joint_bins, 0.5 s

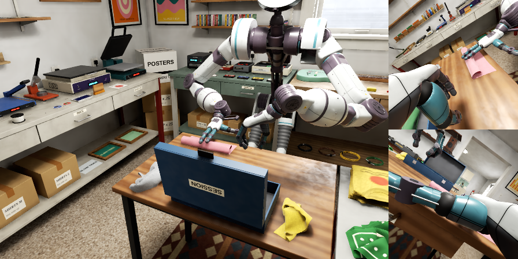R joints 7 51 -34 133 -33 -55 75, 488 -211 766, 46 0 -89, 89 0 46, 119, tips 154 2 40, 37 177 120, 6 186 129. L joints 69 36 -46 105 77 -78 -30, 659 56 922, -1 0 -100, -17 99 0, 40, tips 22 -28 153, 30 -88 155, 6 -89 155. Torso joints 475. Base. Camera 1655 294 1456, -80 -42 -42, -45 89 -2

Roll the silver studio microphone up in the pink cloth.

124 129 129 131 125 127 129 255 128 128 128 129 129 127 128 128 128 128 128 128 128 128 128 128 86 128 128 128 128 128 128 128 128 128 128 128 128 128
